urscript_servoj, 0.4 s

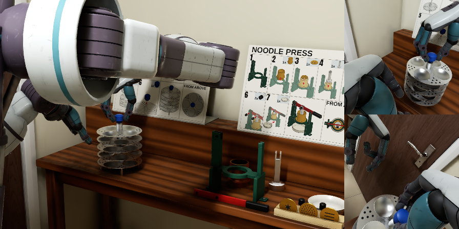R joints 87 22 -81 69 111 -74 -67, 735 35 196, 0 -2 -100, -32 95 -1, 22, tips 21 38 152, 33 80 153, 9 80 153. L joints 19 25 -29 135 0 -90 86, 554 78 169, 33 -46 -82, -81 -59 0, 18, tips 21 -31 153, 23 -85 155, 9 -54 92. Torso joints 556. Base. Camera -841 -627 625, 93 28 -24, 29 -96 1
servoj([1.5193, 0.3831, -1.4204, 1.2018, 1.9344, -1.2872, -1.1730]) # right
rq_move(209) # right
set_thumb([0.021, 0.038, 0.152]) # right
set_index([0.033, 0.080, 0.153]) # right
set_middle([0.009, 0.080, 0.153]) # right
servoj([0.3397, 0.4316, -0.5060, 2.3638, -0.0084, -1.5658, 1.4987]) # left
rq_move(216) # left
set_thumb([0.021, -0.031, 0.153]) # left
set_index([0.023, -0.085, 0.155]) # left
set_middle([0.009, -0.054, 0.092]) # left
set_torso([0.556])
set_base([0.000, 0.000, 0.0000])

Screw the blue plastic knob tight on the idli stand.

servoj([1.5759, 0.5332, -1.5631, 1.4978, 1.6549, -0.8665, -0.3626]) # right
rq_move(241) # right
set_thumb([0.024, 0.060, 0.144]) # right
set_index([0.032, 0.069, 0.150]) # right
set_middle([0.009, 0.069, 0.149]) # right
servoj([0.3393, 0.4312, -0.5072, 2.3619, -0.0102, -1.5662, 1.4990]) # left
rq_move(217) # left
set_index([0.023, -0.086, 0.154]) # left
set_middle([0.009, -0.054, 0.093]) # left
set_base([0.000, 0.000, 0.0001])
